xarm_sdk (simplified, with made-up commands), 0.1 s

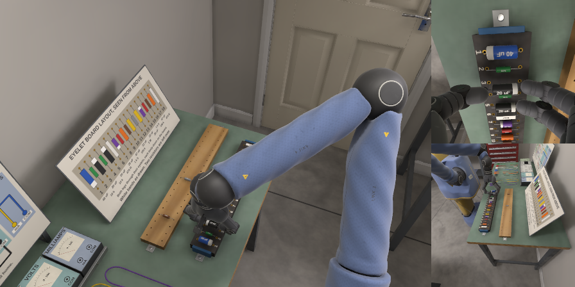R 499 -403 896, 2 -20 -98, 100 -7 3, 42, tips 0 -32 159, 15 34 161, -15 30 159. Base. Camera 232 147 1945, 28 -60 -75, -91 -42 0
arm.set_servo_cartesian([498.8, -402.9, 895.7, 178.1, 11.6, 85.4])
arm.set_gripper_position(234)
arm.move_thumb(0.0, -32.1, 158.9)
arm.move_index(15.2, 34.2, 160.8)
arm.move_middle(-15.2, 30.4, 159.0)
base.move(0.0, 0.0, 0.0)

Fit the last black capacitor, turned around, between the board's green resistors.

arm.set_servo_cartesian([498.8, -403.0, 892.0, 178.2, 11.6, 85.8])
arm.set_gripper_position(151)
arm.move_thumb(0.0, -29.5, 157.8)
arm.move_index(15.2, 29.4, 159.2)
arm.move_middle(-15.2, 30.8, 159.3)
